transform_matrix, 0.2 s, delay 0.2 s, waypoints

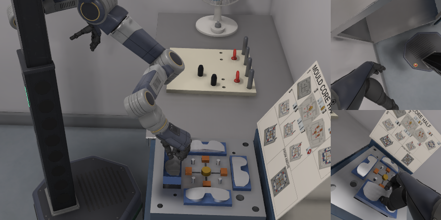R 186 -611 115, -4 2 -100, 91 -42 -4, 7, tips 15 33 124, 15 64 125, 6 45 63, -10 42 56, -22 42 51. L 116 256 63, -67 14 -73, -75 -9 66, 96, tips 15 12 123, 21 -106 124, 4 -106 125, -13 -107 122, -28 -104 102. Base. Camera -243 -1524 1087, 31 72 -62, 92 -39 1
right matrix: 0.422 0.906 -0.035 0.186 0.906 -0.422 0.018 -0.611 0.002 -0.040 -0.999 0.115; gripper: 0.007; thumb: 0.015 0.033 0.124; index: 0.015 0.064 0.125; middle: 0.006 0.045 0.063; ring: -0.010 0.042 0.056; little: -0.022 0.042 0.051
left matrix: -0.023 -0.745 -0.666 0.116 -0.986 -0.092 0.138 0.256 -0.165 0.660 -0.733 0.063; gripper: 0.096; thumb: 0.015 0.012 0.123; index: 0.021 -0.106 0.124; middle: 0.004 -0.106 0.125; ring: -0.013 -0.107 0.122; little: -0.028 -0.104 0.102
base: 0.000 0.000 0.000

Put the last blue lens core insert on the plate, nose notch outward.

right matrix: 0.422 0.904 -0.071 0.187 0.906 -0.421 0.037 -0.610 0.004 -0.080 -0.997 0.115; gripper: 0.000; thumb: 0.020 0.072 0.104; index: 0.023 0.026 0.104
left matrix: -0.016 -0.749 -0.662 0.116 -0.988 -0.088 0.124 0.256 -0.151 0.657 -0.739 0.063
base: 0.001 0.000 0.001
